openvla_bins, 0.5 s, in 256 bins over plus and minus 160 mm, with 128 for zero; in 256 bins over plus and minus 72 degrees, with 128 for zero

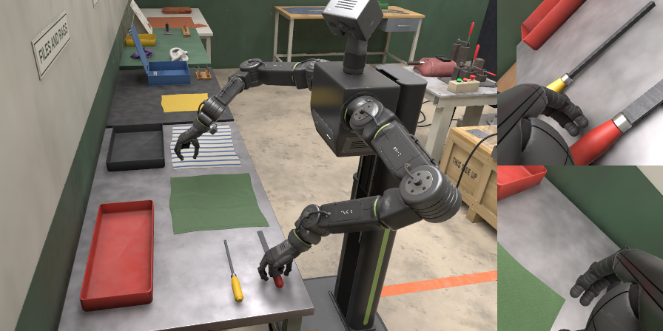R -221 -33 1522, -2 87 49, -99 6 -16, 32, tips 13 17 104, 20 62 105, 5 62 105, -8 34 55, -18 33 50. L 74 294 1128, -2 87 49, 98 -8 18, 44, tips 13 -11 104, 20 -68 105, 5 -68 106, -8 -34 56, -18 -33 50. Base. Camera 822, 3 -87 -49

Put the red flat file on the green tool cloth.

128 128 128 128 128 128 103 128 128 128 128 128 128 128 128 128 128 128 128 128 128 128 128 128 128 128 128 128 96 128 122 128 128 134 128 128 135 128 128 128 128 128 128 128 128 128 128
